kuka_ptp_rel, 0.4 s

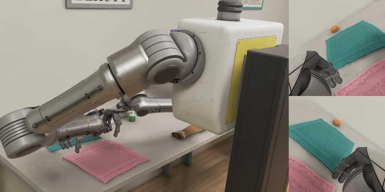R joints 32 28 -59 106 9 -76 69, 593 -58 60, -1 7 -100, 100 6 0, 40, tips 14 23 134, 25 79 136, 7 79 135, -11 79 132. L joints 38 47 -74 114 10 -68 91, 575 147 58, 1 -11 -99, -100 -5 -1, 36, tips 14 -25 134, 25 -76 135, 7 -77 135, -11 -78 131. Torso joints 826. Base. Camera -419 802 667, 66 -69 -31, -71 -70 7

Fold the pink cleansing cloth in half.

R: PTP_REL {A1 -0.50, A2 -2.18, A3 -1.22, A4 -4.11, A5 -3.15, A6 3.56, A7 0.60}
R: GRIP(31.6)
R: SET_thumb({thumb_x 0.8, thumb_y 1.4, thumb_z 0.0})
R: SET_index({index_x 0.0, index_y -1.6, index_z 0.0})
R: SET_middle({middle_x 0.0, middle_y -1.4, middle_z 0.0})
L: PTP_REL {A1 -0.35, A2 -4.30, A3 -0.25, A4 -4.27, A5 -2.42, A6 -3.17, A7 2.22}
L: GRIP(35.6)
